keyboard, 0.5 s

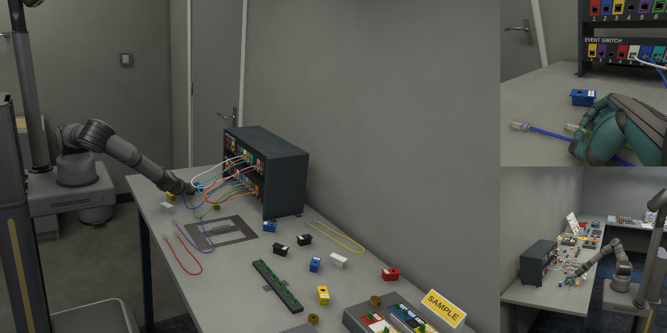R -232 707 1478, -26 73 63, 92 0 39, 2, tips 16 27 90, 16 47 92, 5 37 60. Base. Camera 706, 2 36 93, 100 -5 0

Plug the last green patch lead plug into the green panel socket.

> x2 thumb 0 1 -1 middle 0 0 -4
